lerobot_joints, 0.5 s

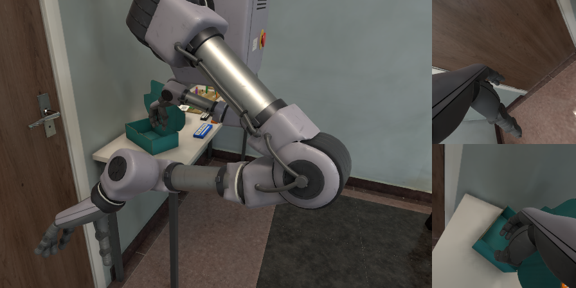R joints -25 -2 128 -15 -69 22, 326 -301 124, -1 1 -100, 92 -38 -1, 34, tips 15 23 124, 23 71 125, 5 71 125, -13 71 122, -33 72 109. L joints -62 17 137 -25 -46 25, 166 365 135, -3 33 -94, -100 -1 2, 96, tips 15 12 123, 26 -105 124, 5 -106 125, -16 -106 122, -40 -102 103. Torso joints 547. Base. Camera -199 713 624, 24 -86 -45, -96 -29 5
{"right_j1.pos": -24.8, "right_j2.pos": -2.3, "right_j3.pos": 128.3, "right_j4.pos": -15.0, "right_j5.pos": -69.5, "right_j6.pos": 21.8, "right_grip.pos": 35, "right_thumb_x.pos": 15.3, "right_thumb_y.pos": 22.5, "right_thumb_z.pos": 124.3, "right_index_x.pos": 22.7, "right_index_y.pos": 71.2, "right_index_z.pos": 125.5, "right_middle_x.pos": 5.0, "right_middle_y.pos": 71.1, "right_middle_z.pos": 125.3, "right_ring_x.pos": -12.9, "right_ring_y.pos": 71.3, "right_ring_z.pos": 121.8, "right_little_x.pos": -33.3, "right_little_y.pos": 72.0, "right_little_z.pos": 109.3, "left_j1.pos": -62.0, "left_j2.pos": 17.3, "left_j3.pos": 136.7, "left_j4.pos": -25.1, "left_j5.pos": -45.7, "left_j6.pos": 24.8, "left_grip.pos": 100, "left_thumb_x.pos": 15.0, "left_thumb_y.pos": 12.0, "left_thumb_z.pos": 123.1, "left_index_x.pos": 25.9, "left_index_y.pos": -105.4, "left_index_z.pos": 124.4, "left_middle_x.pos": 5.0, "left_middle_y.pos": -106.2, "left_middle_z.pos": 125.3, "left_ring_x.pos": -16.1, "left_ring_y.pos": -106.4, "left_ring_z.pos": 121.7, "left_little_x.pos": -39.7, "left_little_y.pos": -102.0, "left_little_z.pos": 103.2, "t1.pos": 547.0, "forward.pos": 0.0, "left.pos": 0.0, "turn_left.pos": 0.0}

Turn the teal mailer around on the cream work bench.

{"right_j1.pos": -26.7, "right_j2.pos": -2.9, "right_j3.pos": 127.0, "right_j4.pos": -17.6, "right_j5.pos": -66.3, "right_j6.pos": 24.9, "right_grip.pos": 35, "right_thumb_x.pos": 15.2, "right_thumb_y.pos": 22.5, "right_thumb_z.pos": 124.3, "right_index_x.pos": 22.5, "right_index_y.pos": 71.0, "right_index_z.pos": 125.2, "right_middle_x.pos": 5.0, "right_middle_y.pos": 71.1, "right_middle_z.pos": 125.3, "right_ring_x.pos": -13.3, "right_ring_y.pos": 71.2, "right_ring_z.pos": 121.8, "right_little_x.pos": -33.5, "right_little_y.pos": 71.8, "right_little_z.pos": 109.3, "left_j1.pos": -62.0, "left_j2.pos": 17.2, "left_j3.pos": 136.7, "left_j4.pos": -25.2, "left_j5.pos": -45.6, "left_j6.pos": 24.8, "left_grip.pos": 100, "left_thumb_x.pos": 15.0, "left_thumb_y.pos": 11.9, "left_thumb_z.pos": 123.1, "left_index_x.pos": 25.9, "left_index_y.pos": -105.4, "left_index_z.pos": 124.4, "left_middle_x.pos": 5.0, "left_middle_y.pos": -106.2, "left_middle_z.pos": 125.3, "left_ring_x.pos": -16.1, "left_ring_y.pos": -106.4, "left_ring_z.pos": 121.7, "left_little_x.pos": -39.7, "left_little_y.pos": -102.0, "left_little_z.pos": 103.2, "t1.pos": 546.9, "forward.pos": 0.0, "left.pos": -0.1, "turn_left.pos": 0.0}
